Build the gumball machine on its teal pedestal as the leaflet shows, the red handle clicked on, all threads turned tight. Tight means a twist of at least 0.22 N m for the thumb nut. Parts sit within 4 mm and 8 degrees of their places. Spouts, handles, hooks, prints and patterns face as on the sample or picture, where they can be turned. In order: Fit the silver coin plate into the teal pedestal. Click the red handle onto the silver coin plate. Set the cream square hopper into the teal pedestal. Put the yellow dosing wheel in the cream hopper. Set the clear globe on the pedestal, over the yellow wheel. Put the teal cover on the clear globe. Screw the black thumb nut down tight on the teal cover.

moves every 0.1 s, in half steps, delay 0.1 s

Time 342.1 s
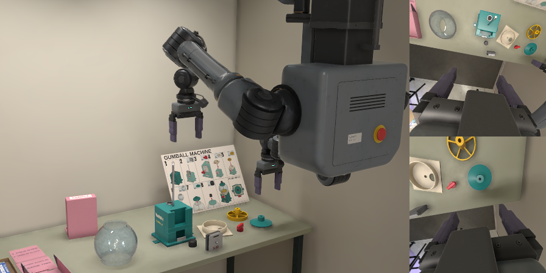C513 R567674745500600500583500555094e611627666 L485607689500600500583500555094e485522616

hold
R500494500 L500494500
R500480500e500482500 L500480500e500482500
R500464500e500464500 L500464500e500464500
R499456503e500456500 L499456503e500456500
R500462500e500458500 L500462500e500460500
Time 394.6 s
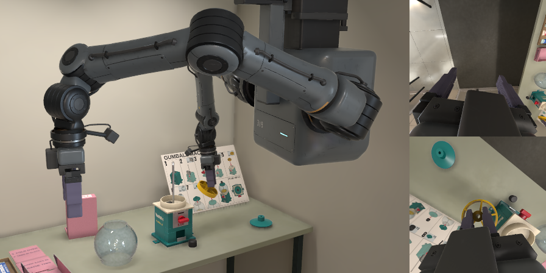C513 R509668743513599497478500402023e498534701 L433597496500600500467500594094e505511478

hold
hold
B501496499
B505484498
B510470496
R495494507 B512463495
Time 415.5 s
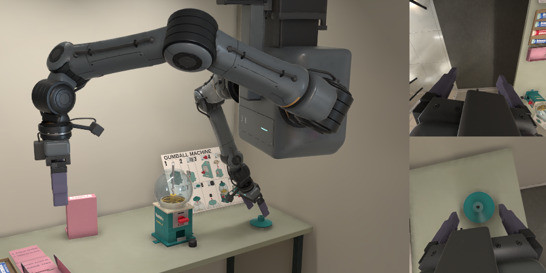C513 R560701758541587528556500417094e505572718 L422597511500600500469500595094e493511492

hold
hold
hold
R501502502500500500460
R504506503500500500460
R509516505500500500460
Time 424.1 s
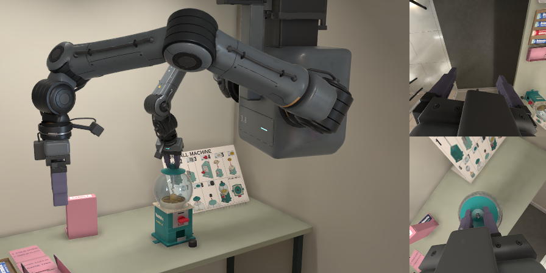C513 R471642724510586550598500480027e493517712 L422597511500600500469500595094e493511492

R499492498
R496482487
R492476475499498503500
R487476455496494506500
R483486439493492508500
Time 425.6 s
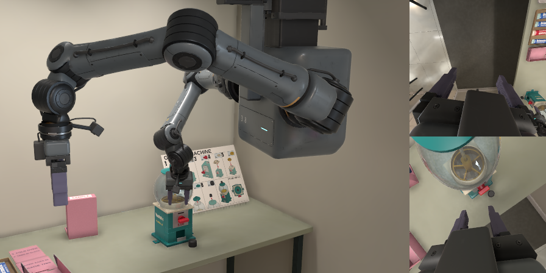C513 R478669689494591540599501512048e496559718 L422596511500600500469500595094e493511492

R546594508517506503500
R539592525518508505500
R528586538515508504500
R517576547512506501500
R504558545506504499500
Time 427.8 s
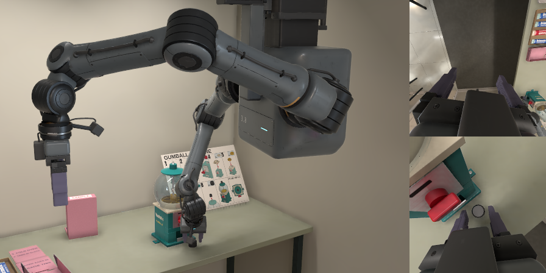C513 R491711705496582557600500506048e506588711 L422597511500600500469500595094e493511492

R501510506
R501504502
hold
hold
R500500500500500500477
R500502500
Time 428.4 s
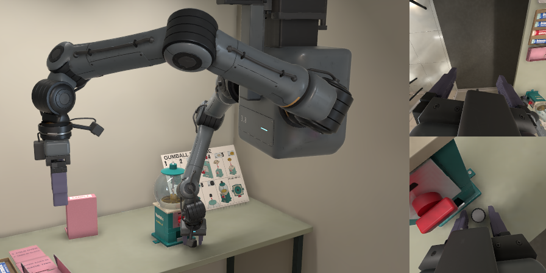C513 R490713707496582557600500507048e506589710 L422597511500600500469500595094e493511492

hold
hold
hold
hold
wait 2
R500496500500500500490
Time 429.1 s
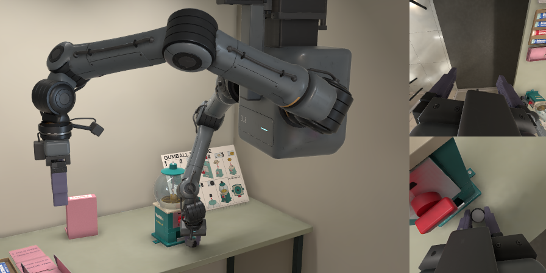C513 R490714707496582557600500507031e506589710 L422597511500600500469500595094e493511492

R498492496
R494482487497502499500
R486470476492504497500
R473454460489506496500
R461440448487506495500
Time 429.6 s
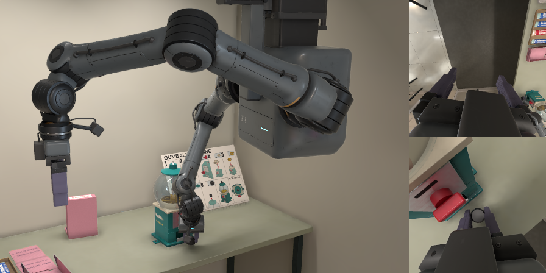C513 R488708703498584554600499505031e505587711 L422597511500600500469500595094e493511492

R456428446485504496500
R453418454487500500500
R455410468489498505500
R459404480491498509500
R467398496492498511500
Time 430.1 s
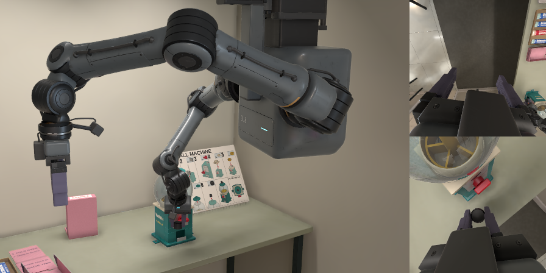C513 R476686691497590543600501504031e500577714 L422597511500600500469500595094e493511492

R475396508495500512500
R485394519498504510500
R493394526499506507500
R500398536501510502500
R505402547505512497500
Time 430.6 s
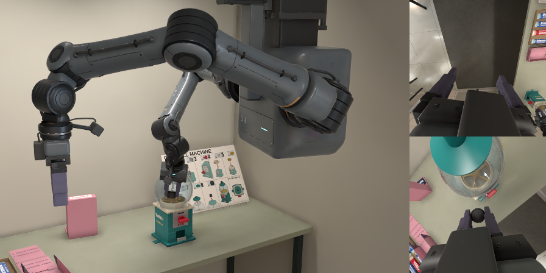C513 R471657695490591541599511501031e493544718 L422597511500600500469500595094e493511492

R507408559510514493500
R503414570513518489500
R500428580514518488500
R497440584516518488500
R494458574515514490500
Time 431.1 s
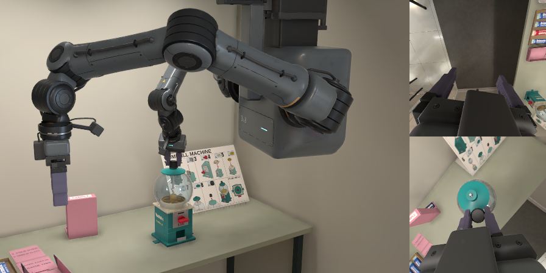C513 R472634713504586550599503487031e494513711 L422597511500600500469500595094e493511492

R492474560511510495500
R494486538507506496500
R497494517
R498500505502500499500
hold
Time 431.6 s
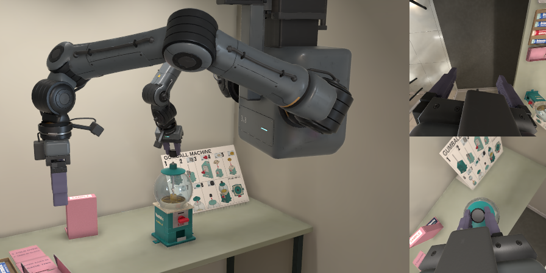C513 R471628725512582556598500480031e494509709 L422597511500600500469500595094e493511492

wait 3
R500502500
R499506498
R501514497
R502520499
R500520500
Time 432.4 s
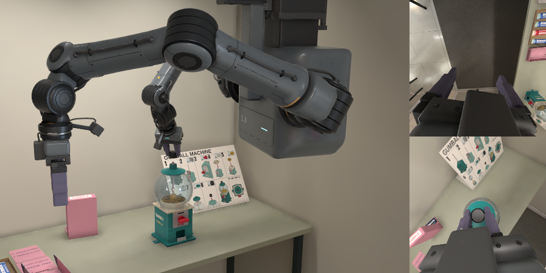C513 R471630725512582556598500480031e493511709 L422597511500600500469500595094e493511492

R499520498
R499516498
R500514500
hold
R500504500
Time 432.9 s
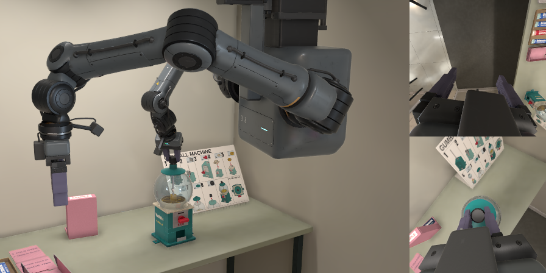C513 R471635724512582556598500480031e492516711 L422597511500600500469500595094e493511492

hold
hold
R501504502500500500512
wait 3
R501504502497498499500
R500500500491496500500
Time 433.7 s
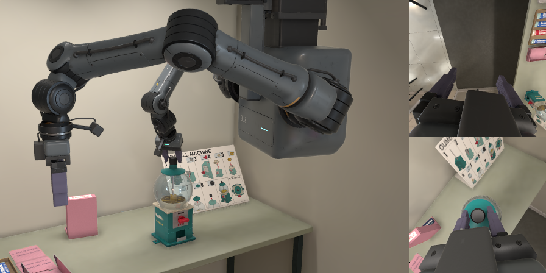C513 R471636725512582556598500480043e492516711 L422597511500600500469500595094e493511492

R499500498478492500500
R498504496462486499500
R498506496449482501500
R498504496444478503500
R498502496447478506500
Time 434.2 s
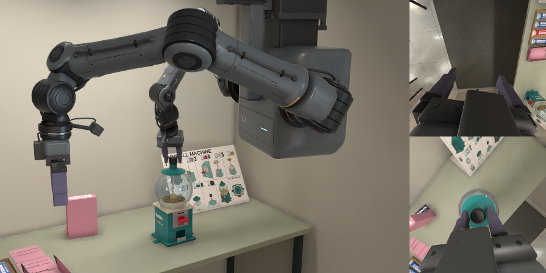C513 R471637724507594533599496490043e500506709 L422596511500600500469500595094e493511492

R500502496456480506500
R500502496471488505500
R499502498486494503500
hold
hold
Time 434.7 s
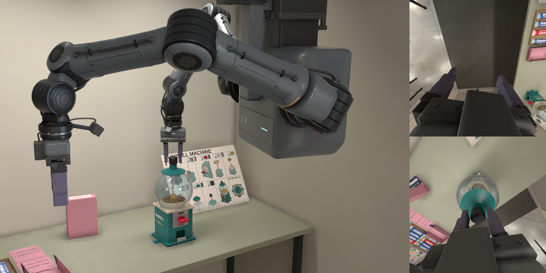C513 R471637723500600500600500506043e508502710 L422597511500600500469500595094e493511492

hold
R500500500500502500481
hold
R500500500500502500500
hold
hold
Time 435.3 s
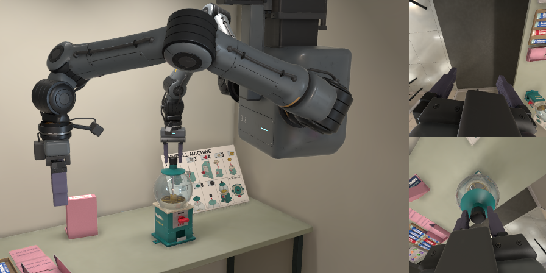C513 R471637723500600500600500505043e508503710 L422597511500600500469500595094e493511492

R500500500500508500500
R500500500500546500500
R500502500500588500500
R500502500500606500490
R500502500500608500500
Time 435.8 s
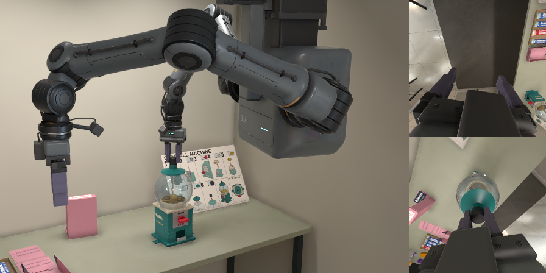C513 R471637723500600500596500471031e510504711 L422597511500600500469500595094e493511492

R500502500500608500500
R500502500500610500500
R498502501500610500500
R498502501500610500500e522520514
R498502501500610500500
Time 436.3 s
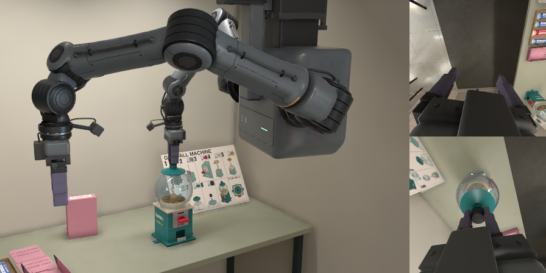C513 R471638723500600500523500403030e516507714 L422597511500600500469500595094e493511492

R498502501500610500500
R498502501500610500500
R499502503500608500500
R499502503500608500500e519522511
R499502503500610500500
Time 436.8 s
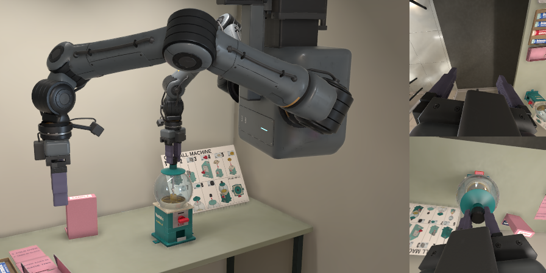C513 R471638723500600500428500431030e521512717 L422597511500600500469500595094e493511492

R499502503500610500500
R499502503500610500500
R499502503501610502500
R499502503501608502500
R502502504500610500500e515524508
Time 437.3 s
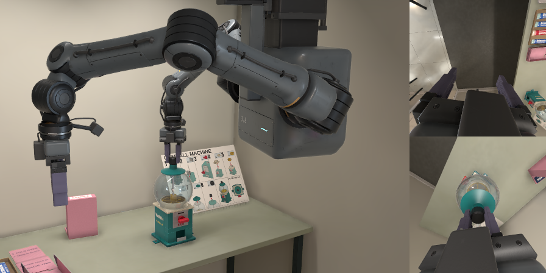C513 R471638723500600500404500528030e525517719 L422596511500600500469500595094e493511492

R502502504500610500500
R502502504500610500500
R502502504502610499500
R501502502502608499500
R501502502500610500500
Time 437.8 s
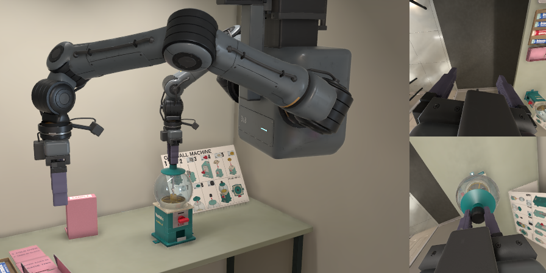C513 R471638723500600500476500597030e529522721 L422596511500600500469500595094e493511492

R503502501500610500500e516522505
R503502501502610499500
R503502501500610500500
R503502501500602500500
R503502501499562498500
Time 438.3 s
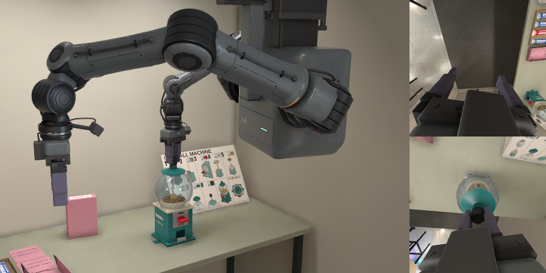C513 R471638723499600500572501570030e533527722 L422596511500600500469500595094e493511492

R502502499499522498500
hold
hold
R502502499500498500510
R502502499500496500509
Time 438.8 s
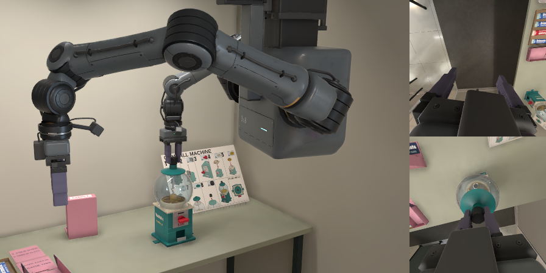C513 R471638723499600500588501547030e533528722 L422597512500600500469500595094e493511492

hold
R502502499499490498500
R500500500500452500500
R498498501500412500500e495490498
R500500500500396500500
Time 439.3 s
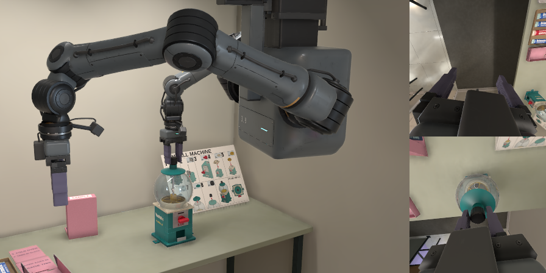C513 R471638723500600500573500568039e532527722 L422597511500600500469500595094e493511492

R500500500500392500500
R500500500500390500500
R498500501500390500500
R500500500500392500500e492488497
R500500500500392500500
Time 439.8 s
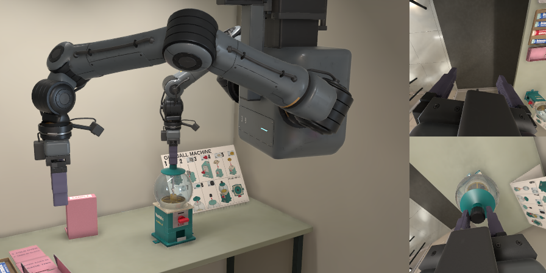C513 R471638723500600500479500598039e529522721 L422596511500600500469500595094e493511492

R500500500500390500500
R500500500500390500500
R500500500501390502500
R500500500500390500500
R500500500500392500500e488488495
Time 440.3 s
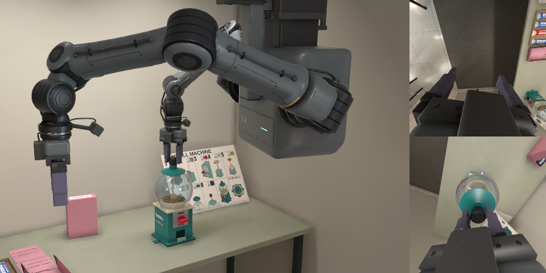C513 R471638723500600500405500530039e526518719 L422597511500600500469500595094e493511492

R500500500498392501500
R500500500500392500500
R500500500500390500500
R500500500500390500500
R500500500500392500500e488486493
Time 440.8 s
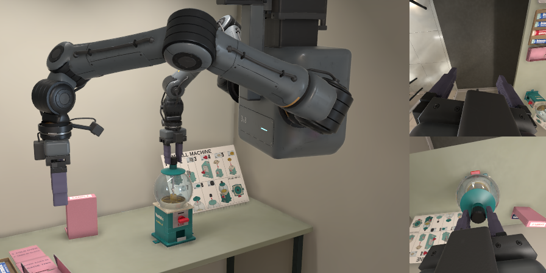C513 R471638723500600500426500433039e521513717 L422596511500600500469500595094e493511492

R500500500500392500500
R500500500498390501500
R500498500500390500500
R500500500500392500500
R500500500500392500500
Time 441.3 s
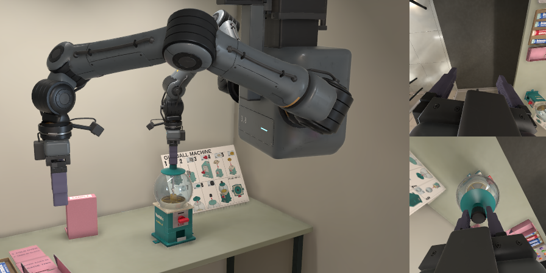C513 R471638723500600500520500402039e517508715 L422597511500600500469500595094e493511492

R500500500500392500500e484488490
R500500500500390500500
R500500500498390501500
R500500500498392501500
R500500500500398500500
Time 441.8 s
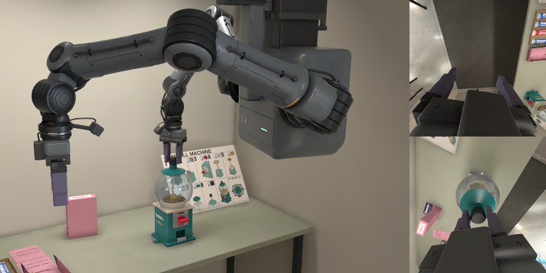C513 R471638723500600500595500468039e511504712 L422596511500600500469500595094e493511492

R500500500500436500500
hold
hold
hold
R500500500500502500484
hold
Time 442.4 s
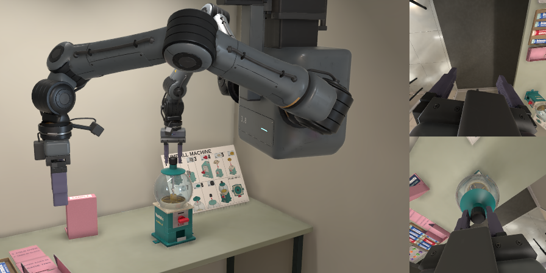C513 R471638723500600500600500506039e508503710 L422597511500600500469500595094e493511492

R500500500500502500500
hold
hold
R500500500500508500500
R500500500500546500500
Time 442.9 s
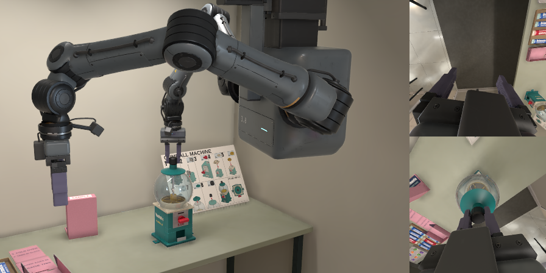C513 R471638723500600500600500505031e508503710 L422597511500600500469500595094e493511492

R500500500500588500490e523514515
R500500500500606500500
R500500500500608500500
R500500500500608500500
R500500500500610500500
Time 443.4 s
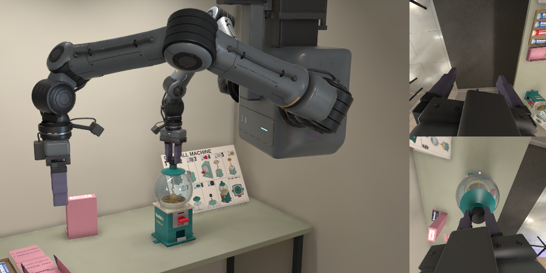C513 R471638723500600500576500435031e513506713 L422597511500600500469500595094e493511492

R500500500500610500500
R498500501500610500500e522520514
R498500501500610500500
R498500501500608500500
R499500503500608500500
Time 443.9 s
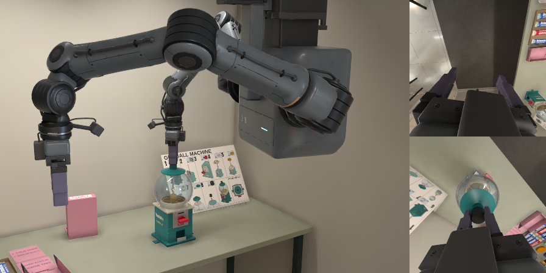C513 R471638723500600500481500402031e519510716 L422597511500600500469500595094e493511492

R499500503500610500500
R499500503500610500500
R499500503500608500500e518520509
R499500503500610500500
R499500503498610501500
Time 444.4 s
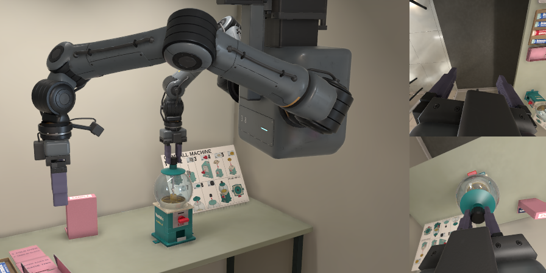C513 R471638723500600500406500466031e523514718 L422597511500600500469500595094e493511492

R499500503500610500500
R501500502500610500500e517520507
R501500502500610500500
R501500502500608500500
R501500502500608500500
